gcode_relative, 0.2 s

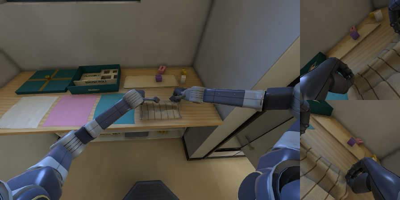R 583 -197 878, 14 2 -99, 98 15 14, 0, tips 16 48 121, 22 55 125, 4 55 125, -13 50 122, -28 53 109. L 576 22 876, 14 -1 -99, -99 10 -14, 0, tips 16 -47 121, 21 -58 125, 4 -54 124, -13 -51 122, -28 -53 109. Base. Camera 113 -5 1417, 67 -4 -74, -5 -100 0

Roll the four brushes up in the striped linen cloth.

T1 G91 G1 X-5.5 Y0.0 Z5.1 A0.4 B-2.2 C-0.5 S0.0
T2 G91 G1 X-5.0 Y0.5 Z4.9 A0.0 B-2.0 C0.0 S0.0
